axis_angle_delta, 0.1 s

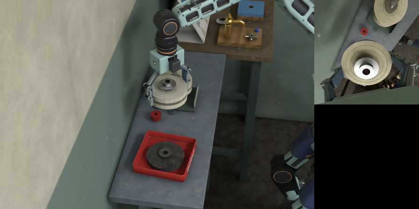R 613 94 1042, 0 1 -100, -79 -62 0, 129. Base. Camera 530 1445 2164, 7 -76 -65, -100 -6 -3

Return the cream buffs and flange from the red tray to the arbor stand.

position: -0.5 -5.0 1.2; rotation: -0.92 0.37 -0.10 0.2; gripper: 11.5
base: 0.0 0.0 0.0
